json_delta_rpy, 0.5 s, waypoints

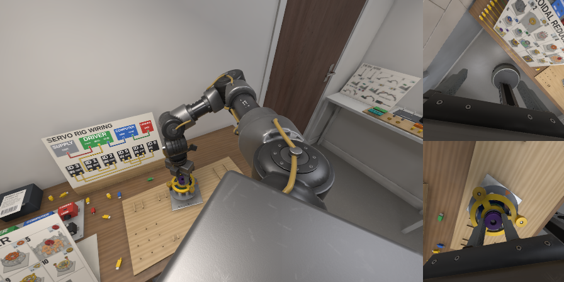R 423 -390 134, 0 0 -100, -100 -7 0, 35. L 521 359 445, 0 0 -100, 0 -100 0, 110. Base. Head -60 42. Camera 92 -73 756, 37 -64 -67, -87 -50 0

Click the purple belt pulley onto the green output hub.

{"right": {"position": {"x": 0.2, "y": -0.2, "z": -1.2}, "rotation": {"roll": 0.0, "pitch": -0.1, "yaw": 0.0}, "grip": 0.25}, "left": {"position": {"x": 0.0, "y": 0.3, "z": 0.1}}}
